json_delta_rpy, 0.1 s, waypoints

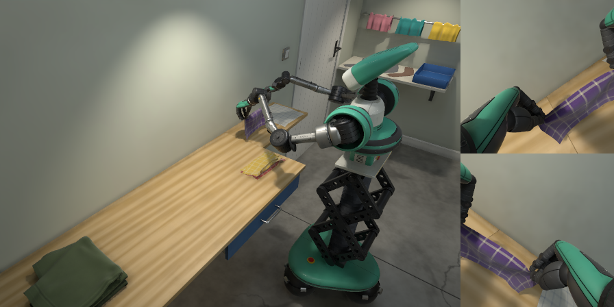R 653 -134 1029, 3 8 -100, 100 5 4, 0, tips 15 39 125, 23 50 125, 3 48 125, -12 47 122, -28 49 109. L 652 70 1027, 3 -8 -100, -100 4 -4, 0, tips 15 -43 125, 23 -48 125, 4 -50 126, -12 -47 122, -28 -49 109. Base. Camera -323 1496 1924, 50 -66 -56, -79 -61 1

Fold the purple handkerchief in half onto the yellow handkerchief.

{"right": {"position": {"x": -7.9, "y": 25.2, "z": 1.2}, "rotation": {"roll": 0.1, "pitch": 2.6, "yaw": -0.4}, "thumb": {"thumb_x": 1.1, "thumb_y": 16.4, "thumb_z": -6.4}, "index": {"index_x": -2.2, "index_y": -9.6, "index_z": -4.0}, "middle": {"middle_x": 0.5, "middle_y": -3.3, "middle_z": -1.6}, "ring": {"ring_x": 0.0, "ring_y": -0.1, "ring_z": 0.0}, "little": {"little_x": 0.2, "little_y": 0.6, "little_z": 0.0}}, "left": {"position": {"x": -7.8, "y": 24.3, "z": 1.3}, "rotation": {"roll": 0.4, "pitch": 2.5, "yaw": -0.4}, "thumb": {"thumb_x": 2.0, "thumb_y": -17.7, "thumb_z": -7.1}, "index": {"index_x": -2.5, "index_y": 9.4, "index_z": -4.0}, "middle": {"middle_x": 0.1, "middle_y": 6.8, "middle_z": -3.7}, "ring": {"ring_x": 0.0, "ring_y": 0.5, "ring_z": 0.0}, "little": {"little_x": -0.3, "little_y": 0.2, "little_z": -0.1}}, "base": {"forward": -0.5, "left": 0.3, "turn_left": 0.0}}
